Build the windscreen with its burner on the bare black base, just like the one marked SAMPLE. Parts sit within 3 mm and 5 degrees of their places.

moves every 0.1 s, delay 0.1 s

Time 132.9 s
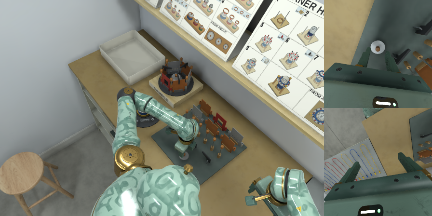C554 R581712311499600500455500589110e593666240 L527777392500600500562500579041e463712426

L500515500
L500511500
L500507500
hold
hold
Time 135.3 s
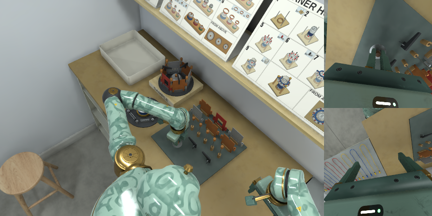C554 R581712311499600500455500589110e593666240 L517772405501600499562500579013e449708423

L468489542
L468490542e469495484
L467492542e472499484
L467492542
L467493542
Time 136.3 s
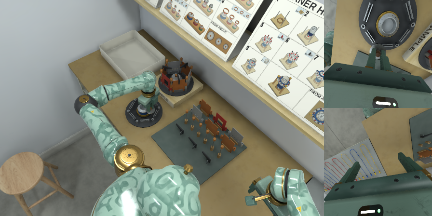C554 R581712311499600500455500589110e593666240 L484764450501600499562500579013e423704410

L477506530
L485511521
L492514511
L496516505
L499510501
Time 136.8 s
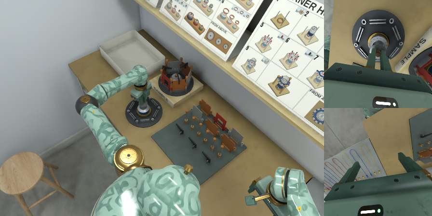C554 R581712311499600500455500589110e593666240 L475769462501600500562500579013e424705410

hold
hold
hold
hold
L500504500
L500508501499501500500
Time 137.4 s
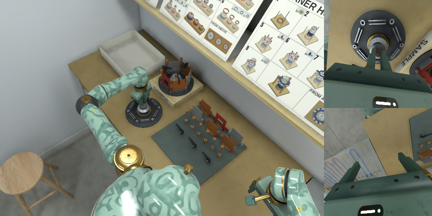C554 R581712311499600500455500589110e593666240 L475771462501600500562499579013e424705410

L500509500
L500507500
L499505500
L499505500
hold
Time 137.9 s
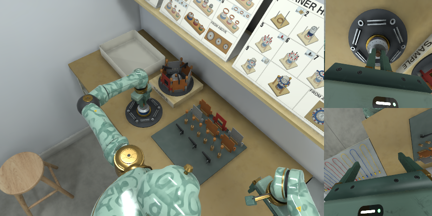C554 R581712311499600500455500589110e593666240 L475775462501600499563500578013e425706411

L500501499
L500500499
hold
L500500500500499500517
hold
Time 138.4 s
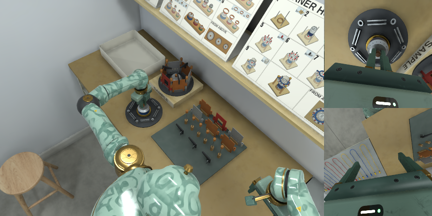C554 R581712311499600500455500589110e593666240 L475775462501600499562500578014e425706411

L499499500
hold
hold
hold
L500498500
L500491499500501500500
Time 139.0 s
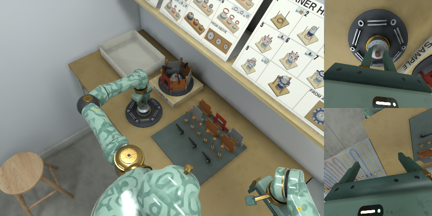C554 R581712311499600500455500589110e593666240 L474775462500600499562500579030e425705411

L501482499
L507476498500501500500
L515475497500502500500
L527476495500503500500
L537477493500504500497
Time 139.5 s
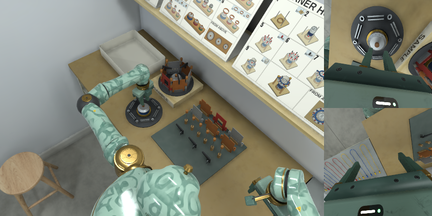C554 R581712311499600500455500589110e593666240 L479765461501600500564500577030e425704411

L546480491500505500500
L550483490500505500500
L552487490500505500500
L552490490500505500496
L552492489500505500500
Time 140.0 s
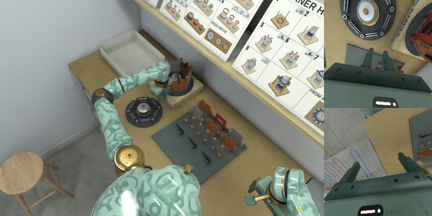C554 R581712311499600499455500589110e593666240 L504756456500600500570500571023e438705419

L553492489500506500500e540501514
L553493490500506499500e544498512
L553494490500505499500
L551498489500505500500
L548500490500505500500
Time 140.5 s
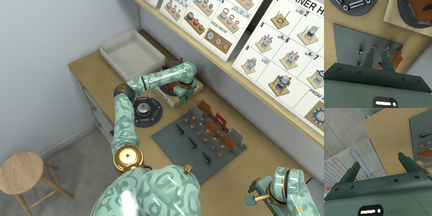C554 R581712311499600499455500589110e593666240 L531753451500600499577500564023e461706426

L539505492500504499500
L528510495501503499500
L515514497
L506516499
L501511500
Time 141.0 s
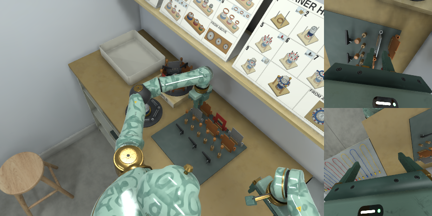C554 R581712311499600500455500589110e593666240 L547758447500600500580500560023e477707426

hold
hold
hold
L500505500
L499512500
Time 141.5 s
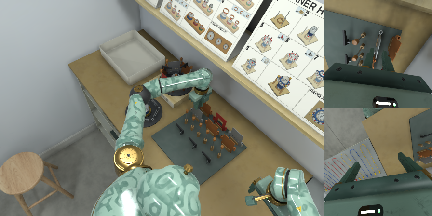C554 R581712311499600500455500589110e593666240 L547760448501600500580500560023e477708426

L499519500
L499523500
L500524500
L500522500
L500516500
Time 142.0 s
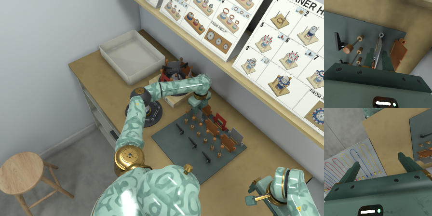C554 R581712311499600500455500589110e593666240 L547771448501600500580500560023e477712426

L499510500
L499504500
hold
hold
L500500500500500500476
hold
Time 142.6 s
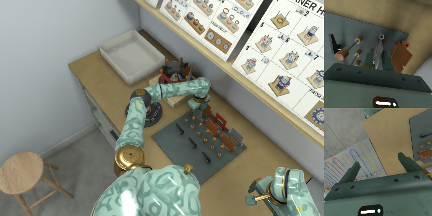C554 R581712311499600500455500589110e593666240 L547775448501600500580500560023e477714426

hold
L500499499
hold
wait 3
L499496500
L499489500
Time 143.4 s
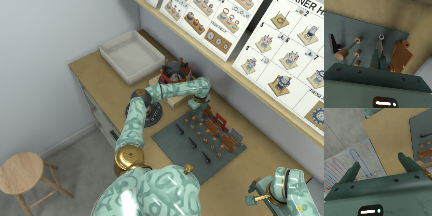C554 R581712311499600500455500589110e593666240 L547775448501600500580500560002e478714426

L499482500
L497477501500499500500
L492476503500497500500
L481479507500493500500
L470483512500488500500
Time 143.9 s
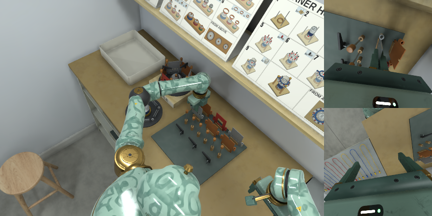C554 R581712311499600500455500589110e593666240 L545766449501600500579499561002e476711426

L461487516500484500500
L455490518499482500500
L452492520499481501500
L452494520500481501500
L452496519500481501500
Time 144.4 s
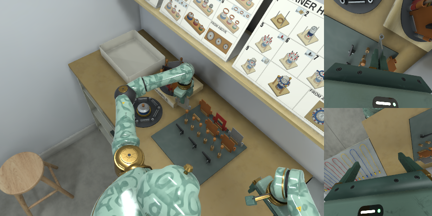C554 R581712311499600500455500589110e593666240 L525760457501600500559500581002e459708426

L452497519500481500500
L452498520500481500500
L452499520500481500500
L452500520500481500500
L453502519500481500500
